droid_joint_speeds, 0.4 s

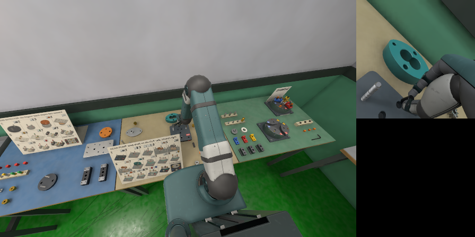R joints -2 54 114 -25 0, 579 32 62, 0 0 -100, 100 3 0, 1, tips 16 35 124, 16 57 125, 7 45 62. Torso joints 777. Base. Camera 13 158 900, 59 -12 -80, -20 -98 0

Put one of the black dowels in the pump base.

[0.01, 0.06, -0.11, 0.15, -0.01, 1.00, 0.000, 0.000, 0.000, 0.000, 0.000, 0.000, 0.000, 0.000, 0.000, 0.000, 0.000, 0.000, 0.000]
